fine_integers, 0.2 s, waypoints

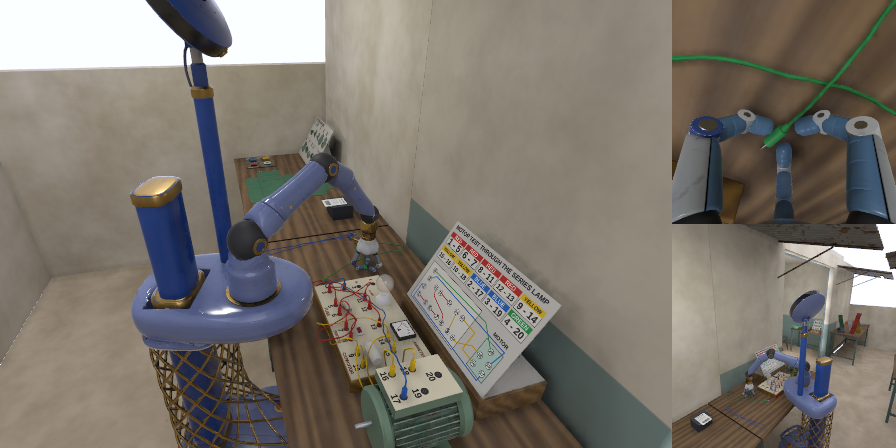R 413 402 -1, 0 0 -100, 93 37 0, 27, tips 0 -22 132, 19 11 132, -19 11 132. Base. Camera 338 -886 909, -4 88 -48, 100 4 1
41326,40215,-144,17611,26007,-10,2748,0,-2168,13193,1872,1095,13183,-1884,1107,13185,0,0,0

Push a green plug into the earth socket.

41281,40135,-470,17621,25999,-59,1566,0,-1368,13293,1272,695,13283,-1184,707,13285,1,4,0
